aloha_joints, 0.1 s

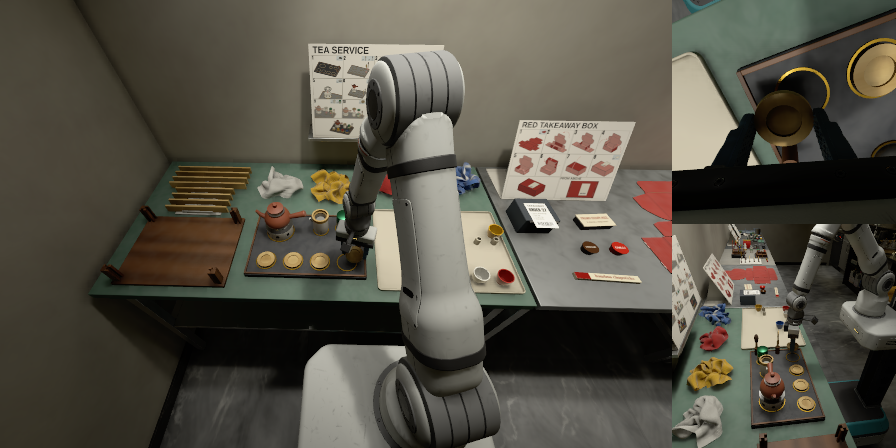R joints -14 38 124 -1 19 31, 473 104 80, -1 -1 -100, 26 96 -1, 56. Torso joints 581. Base. Camera 0 152 806, 63 1 -78, 2 -100 0
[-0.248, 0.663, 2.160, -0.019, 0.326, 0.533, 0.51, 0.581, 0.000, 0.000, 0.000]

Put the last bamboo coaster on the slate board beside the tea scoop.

[-0.291, 0.723, 2.138, 0.002, 0.285, 0.556, 0.44, 0.581, 0.000, 0.000, 0.000]
